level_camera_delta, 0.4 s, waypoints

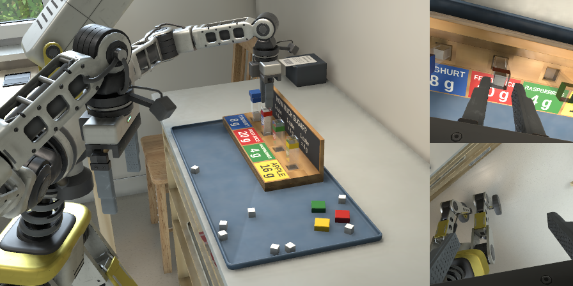R -164 447 777, 0 100 0, -16 0 -99, 110. L 106 641 1532, 0 100 0, 23 0 -97, 28. Base. Camera 1624, -3 45 89, 100 6 0

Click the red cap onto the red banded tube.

R500500500 L548490355500514500514 B500500500
